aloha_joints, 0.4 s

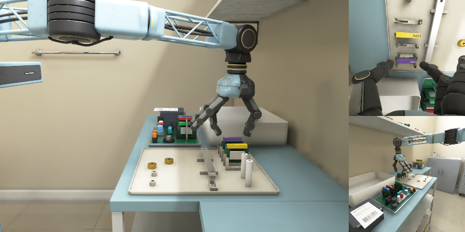R joints 27 89 83 64 95 -86 30, 910 47 98, -2 0 -100, -99 -12 2, 68, tips 0 -46 176, 30 125 157, 0 44 178, -30 125 156. Torso joints 589. Camera 830 -856 321, -12 97 -20, 99 12 0
[0.479, 1.547, 1.451, 1.126, 1.657, -1.493, 0.522, 0.44, 0.000, -0.046, 0.176, 0.030, 0.125, 0.157, 0.000, 0.044, 0.178, -0.030, 0.125, 0.156, 0.589]

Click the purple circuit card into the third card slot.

[0.478, 1.564, 1.438, 1.123, 1.647, -1.474, 0.522, 0.44, 0.000, -0.047, 0.176, 0.030, 0.124, 0.157, 0.000, 0.044, 0.178, -0.030, 0.126, 0.156, 0.589]
